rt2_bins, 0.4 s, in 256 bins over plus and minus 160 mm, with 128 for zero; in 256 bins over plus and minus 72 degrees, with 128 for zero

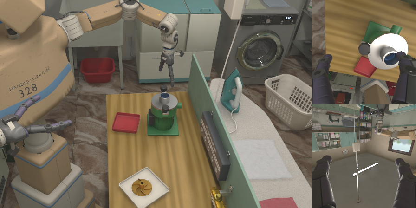R 364 -210 620, 23 97 -7, -97 24 4, 126, tips 0 -74 146, 0 74 147. L 354 592 265, 0 0 -100, 78 -63 0, 126, tips 0 75 146, 0 -74 147. Base. Camera 926 -704 1226, -34 70 -63, 88 47 5

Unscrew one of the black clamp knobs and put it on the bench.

0 128 128 128 128 128 128 0 128 128 128 128 128 128 127 127 123 128 128 118 46 128 116 128 128 141 128 128 128 128
